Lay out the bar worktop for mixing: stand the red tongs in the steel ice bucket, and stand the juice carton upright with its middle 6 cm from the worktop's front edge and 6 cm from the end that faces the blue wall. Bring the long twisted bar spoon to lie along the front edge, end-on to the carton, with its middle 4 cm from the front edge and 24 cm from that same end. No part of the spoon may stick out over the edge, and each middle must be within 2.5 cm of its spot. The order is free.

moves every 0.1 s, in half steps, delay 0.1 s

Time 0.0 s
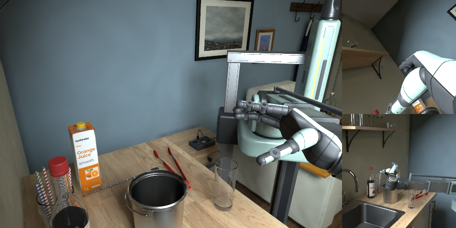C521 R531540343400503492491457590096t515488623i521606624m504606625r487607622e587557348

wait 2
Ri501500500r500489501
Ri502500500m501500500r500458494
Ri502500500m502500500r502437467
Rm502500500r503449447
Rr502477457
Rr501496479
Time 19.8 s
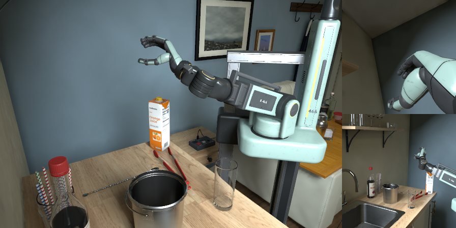C521 R473518456401499512508421561060t515510625i521585626m504585625r488585622e541551448

R489468452540480509500
R489472455539480508500
R488476460541482507500
R486482464541482504500
R481490472542482501500
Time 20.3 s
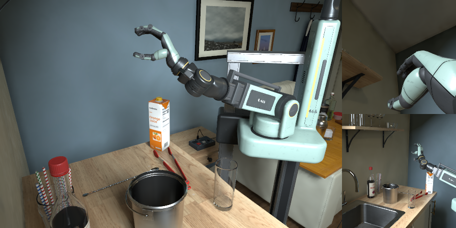C521 R470511445400491496507407535060t515510625i521585626m504585625r488585622e539551452

R478498478540480495500
R475508488539482490500
R475518495536482486500
R475528502534484479500
R476536504533486473500
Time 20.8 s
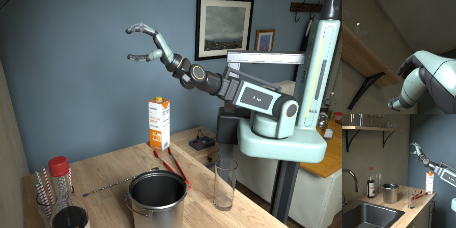C521 R465513441402501480498400505060t515510625i521585626m504585625r488585622e536549461

R477542506530490470500
R481548503529492468500
R487554502527494465500
R491560501526496463500
R496562498526500463500
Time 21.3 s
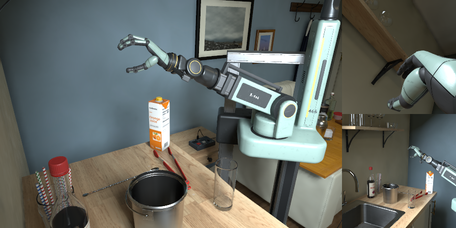C521 R461525442408530476474405481060t515510625i521585626m504585625r488585622e536546469

R499562496526502463500
R506562491527504465500
R511564491529504464500
R517562489529504464500
R521560488530506466500
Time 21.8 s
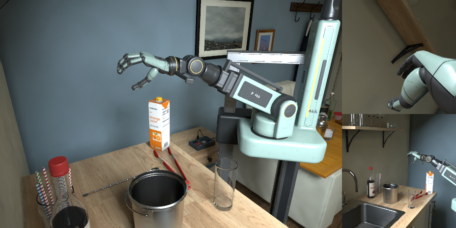C521 R462541441420559488449422463060t515510625i521585626m504585625r488585622e537543468

R527556489529508468500
R529556490529508468500
R533552492530510470500
R538548492533510471500
R543544493534512472500
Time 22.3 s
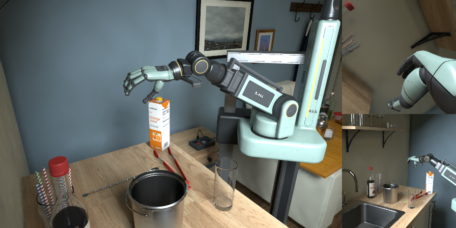C521 R469555441437577508429448452060t515510625i521585626m504585625r488585622e539540462

R547538495534514472500
R552532499534514475500
R557526498534516475500
R562520502535518477500
R564514503534520479500
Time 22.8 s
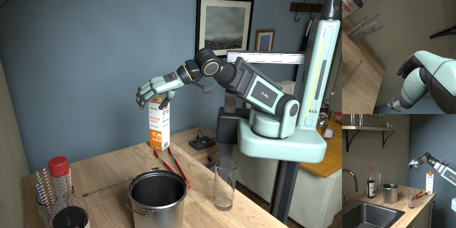C521 R482563441456582536416477451060t515510625i521585626m504585625r488585622e544538452

R565508504534518482500
R563502504529518486500
R553498503524516489500
R538496503516512492500
R522496500508508494500
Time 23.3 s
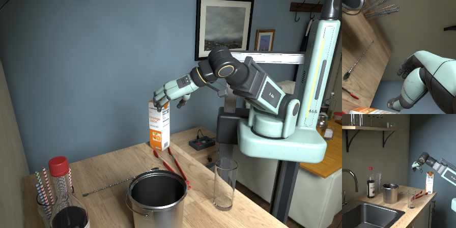C521 R496564444472575559408497460060t515510625i521585626m504585625r488585622e550536442

hold
R502498499
hold
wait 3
R499504498
R499514498e502514499
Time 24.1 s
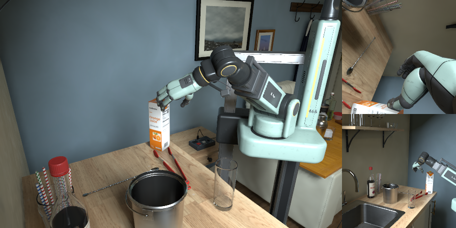C521 R498564444475575562407500463060t515510625i521585626m504585625r488585622e552536440

R499524498e499526498
R499536498e501538497
R501544497e502546499
R501554497e502556499
R499562498e502562499
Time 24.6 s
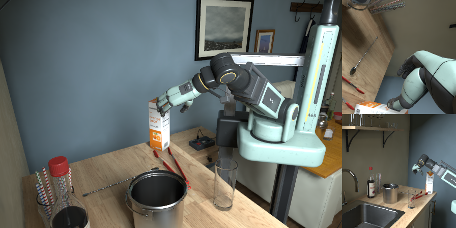C521 R498570444475575562407500463060t515510625i521585626m504585625r488585622e551542440

R499564498e500564500
R499558498e500558500
R500554500e500556500
R500552500e500554500
R500552500e500554500
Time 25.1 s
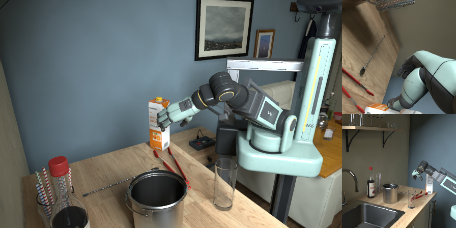C521 R498584444475575562407500463060t515510625i521585626m504585625r488585622e552556440

R501552497e502554499
R501552497e501554497
R499552498e500554500
R499552498e500554500
R499556498e500556500
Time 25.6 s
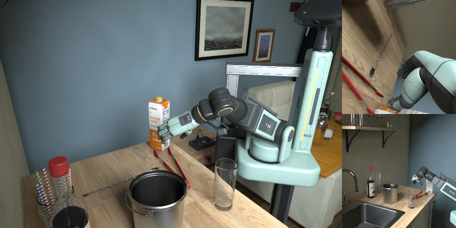C521 R498596444475575562407500463060t515510625i521585626m504585625r488585622e552568440

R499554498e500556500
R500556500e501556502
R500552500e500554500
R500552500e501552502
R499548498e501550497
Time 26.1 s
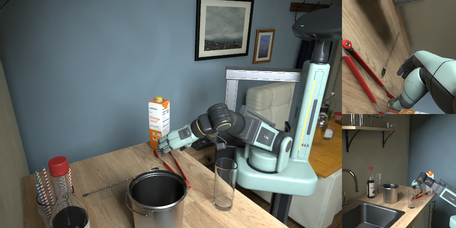C521 R498609444475575562407500463060t515510625i521585626m504585625r488585622e552581440

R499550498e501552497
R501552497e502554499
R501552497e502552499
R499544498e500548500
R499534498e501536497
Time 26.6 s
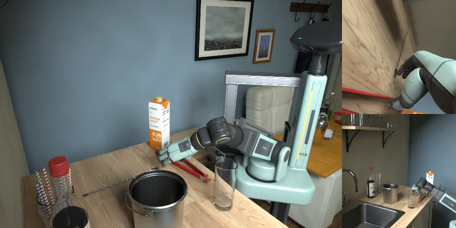C521 R498621444475575562407500463060t515510625i521585626m504585625r488585622e552592440

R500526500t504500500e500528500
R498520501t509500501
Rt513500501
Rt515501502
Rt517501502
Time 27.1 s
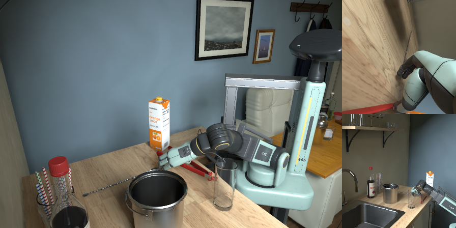C521 R498624443476574562407501463061t504509623i521585626m504585625r488585622e551596439

R499512506t519502502
Rt521502502
Rt523502502
R498506504t524502501
R498496504t526503501
R501482504497498502500t527503501
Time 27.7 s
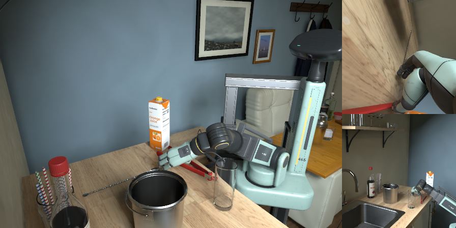C521 R498624443476574563407502463061t507509623i521585626m504585625r488585622e551596439

R502466503494498502500t525503500
R508458504489494498500
R512454507484492494500t513501499
R516462513477488487500t506500499
R520472515472484483500t490498501
